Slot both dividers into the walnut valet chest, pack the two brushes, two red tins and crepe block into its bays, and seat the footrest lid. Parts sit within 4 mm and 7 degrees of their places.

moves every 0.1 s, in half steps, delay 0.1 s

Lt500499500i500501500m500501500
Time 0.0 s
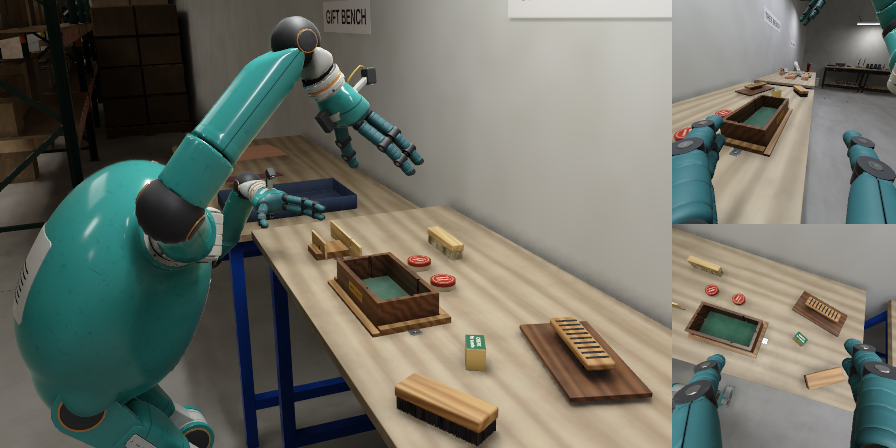C517 R513554514553582523558486419126t500425646i512574647m488574647e437560474 L470610621553513416415499447126t500575645i512426647m488426647e402658701

L506500505504502502500t500491500i500509500m500509500
L513502515513502505500t500488500i500512500m500512500
L522504524521504509500t500489500i500511500m500511500
L529502531527506510500t500492500i500511500m500511500
L534502535531508513500t500493500i500511500m500511500
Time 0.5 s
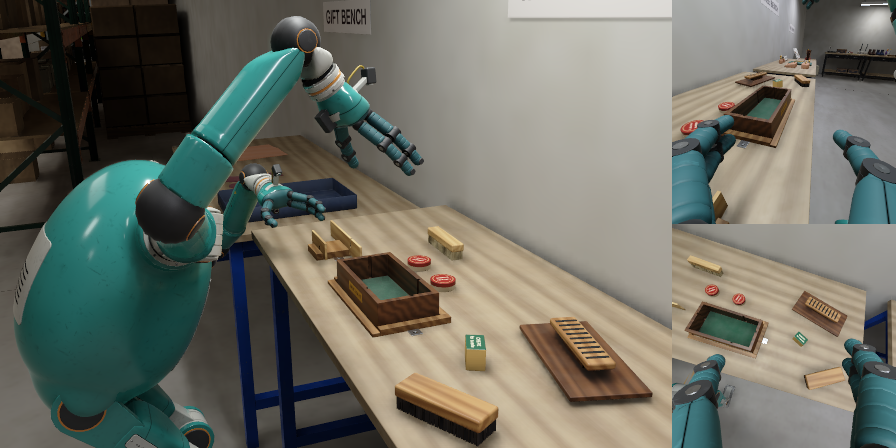C517 R513554514553582523558486419126t500425646i512574647m488574647e437560474 L474611626549528417414501449105t500562646i512440647m488440647e409650708

L534504537532508514500t500494500i500511500m500511500
L534504537532506514500t500494500i500511500m500511500
L535504536532506514500t500494500i500511500m500511500
L534502535532506514500t500493500i500511500m500511500
L534502535532508514500t500492500i500511500m500511500
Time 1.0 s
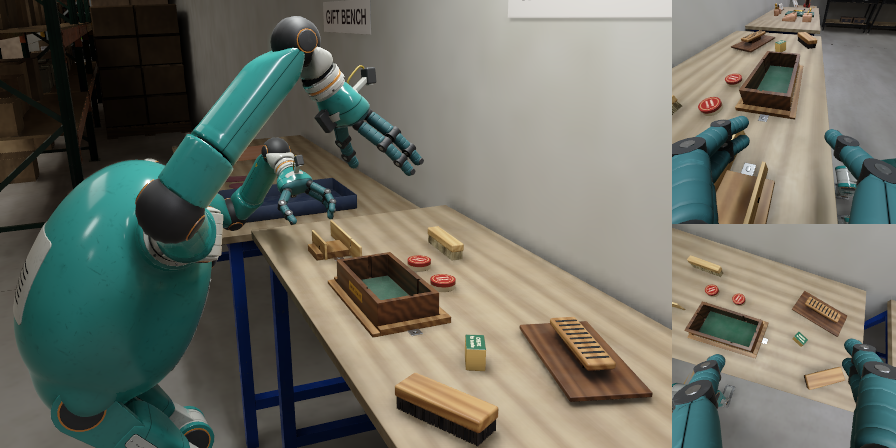C517 R513554514553582523558486419126t500425646i512574647m488574647e437560474 L483613636538557427410503456078t500552646i512457647m488457647e422630715

L534504535531508513500t500491500i500512500m500512500
L534504535531506513500t500491500i500512500m500512500
L535504536532506514500t500491500i500512500m500512500
L534504535532506514500t500491500i500513500m500513500
L533506533532508514500t500489500i500506500m500506500
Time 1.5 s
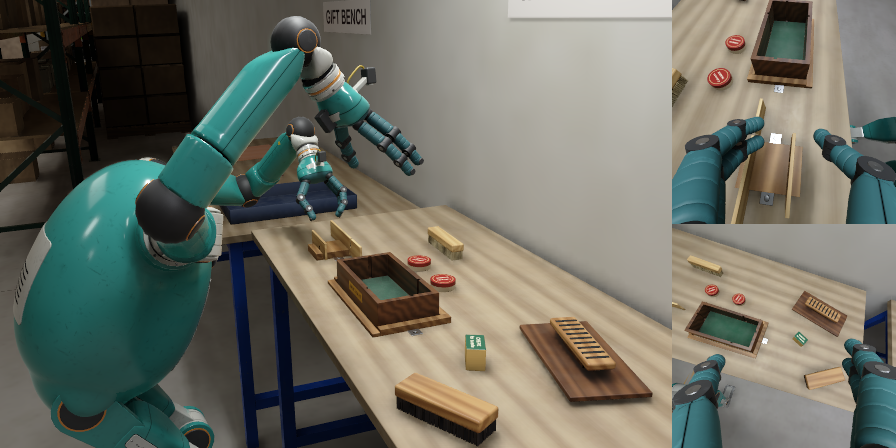C517 R513554514553582523558486419126t500425646i512574647m488574647e437560474 L492615647522582447407502464045t500538646i512476647m488476647e432614715

L533506533532508511500t500488500i500506500m500506500e532434490
L533508533531506513500t500487500e524430493
L532510531528504512500t500498499i500503499m500503499e520434491
L526516523523504508500t500491497i500508498m500508498e514448492
L517522517516504506500t500494500i500501500m500501500e504464499
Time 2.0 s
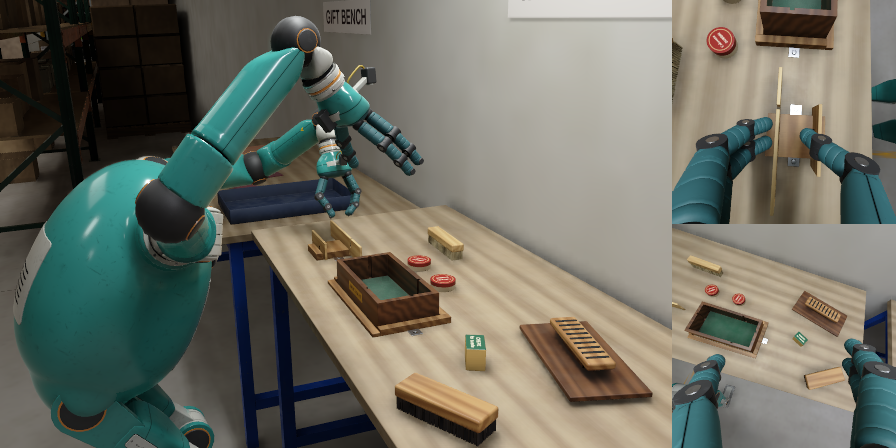C517 R513554514553582523558486419126t500425646i512574647m488574647e437560474 L500618655511594467405500469028t500526645i512481646m488481646e439597712

L507518510510502503500t500492498i500505499m500505499e502482499
L502508503t500486496i500509497m500509497e500492500
Lt500500501i500498501m500498501
Li500495501m500495501
Li500493502m500493502
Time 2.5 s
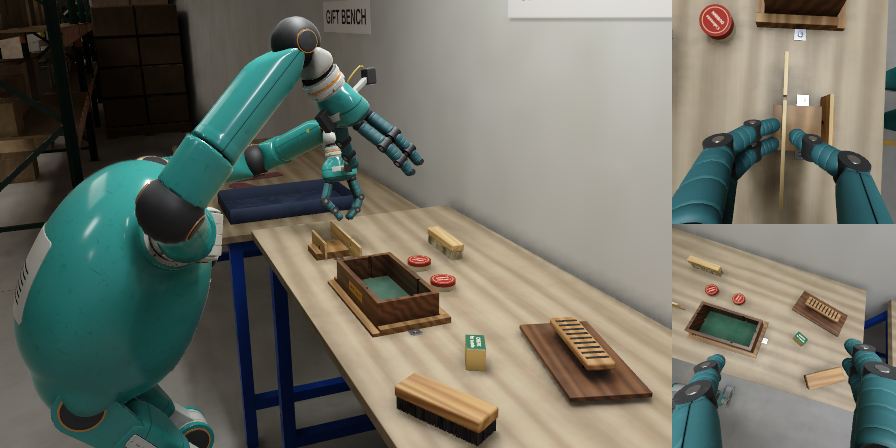C517 R513554514553582523558486419126t500425646i512574647m488574647e437560474 L501620656509595470404500470017t500518645i512484646m488484646e439595712

hold
L500506500t500501500
L500522500
L498540501
L497552502
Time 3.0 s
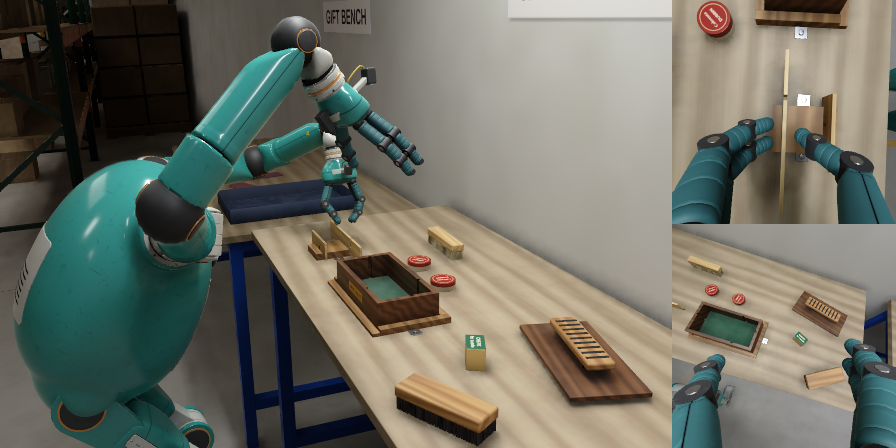C517 R513554514553582523558486419126t500425646i512574647m488574647e437560474 L500625656509595470405500470023t500520646i512481647m488481647e438597713

L500554503
L498542501500498500500
L500530500
L500516500
hold
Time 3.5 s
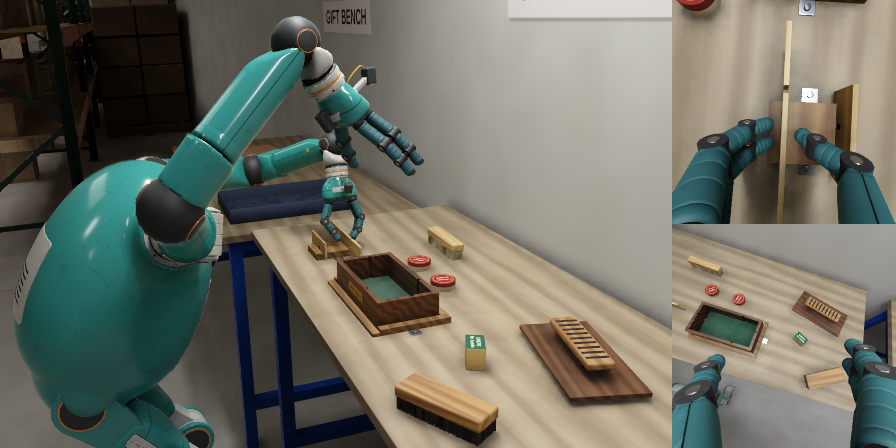C517 R513554514553582523558486419126t500425646i512574647m488574647e437560474 L500635657509595471405500469023t500520646i512481647m488481647e437603714

hold
Lt500495500i500505500m500505500
hold
Lt500495500i500505500m500505500
Lt500495500i500505500m500505500
Lt500495500i500505500m500505500
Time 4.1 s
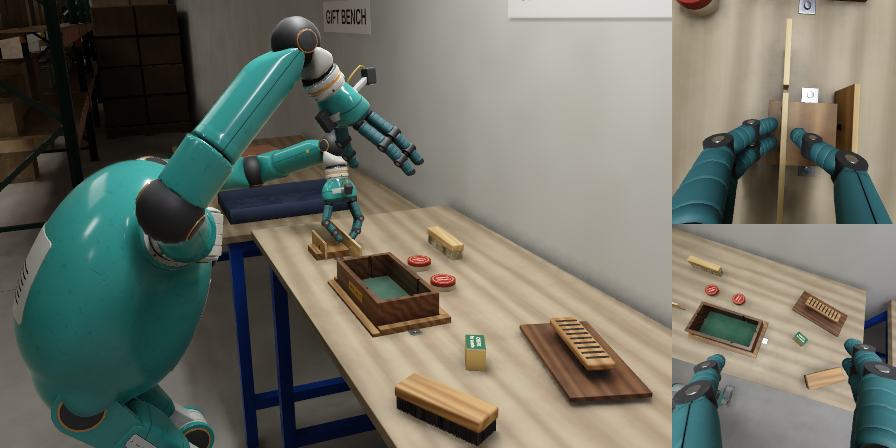C517 R513554514553582523558486419126t500425646i512574647m488574647e437560474 L500635657509595471405500469012t500515646i512486647m488486647e437603714

Lt500495500i500505500m500505500
Lt500495500i500505500m500505500
Lt500495500i500505500m500505500
Lt500494497i500505498m500505498
Lt500484492i500512494m500512494
Lt500475484i500520489m500520489
